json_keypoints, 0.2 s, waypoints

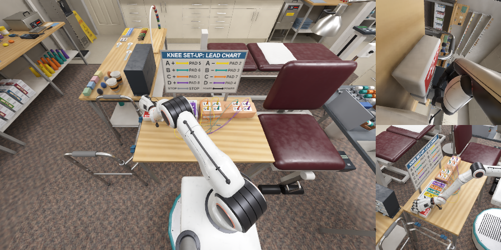R 822 457 65, 91 -14 -40, 18 98 7, 0, tips 25 54 154, 26 79 156, 9 64 88, -15 61 79, -31 59 72. Base. Head 0 54. Camera 14 158 858, 58 0 -81, 0 -100 0
{"arm": {"points": [712.7, 473.6, 112.9, 819.8, 447.4, 64.5, 823.4, 467.0, 66.0], "thumb": [25.3, 53.6, 154.3], "index": [26.0, 78.6, 156.3], "middle": [9.2, 64.4, 88.4], "ring": [-14.8, 61.4, 79.0], "little": [-31.5, 59.5, 71.8]}, "base": [0.0, 0.0, 0.000], "head": [0.001, 0.951]}

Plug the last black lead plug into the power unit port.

{"arm": {"points": [713.4, 472.6, 107.8, 820.3, 446.2, 59.0, 823.9, 465.8, 60.4], "thumb": [28.7, 73.3, 143.4], "index": [30.0, 61.5, 146.3], "middle": [9.2, 64.4, 88.6], "ring": [-15.1, 61.6, 78.7], "little": [-30.6, 59.2, 71.2]}}
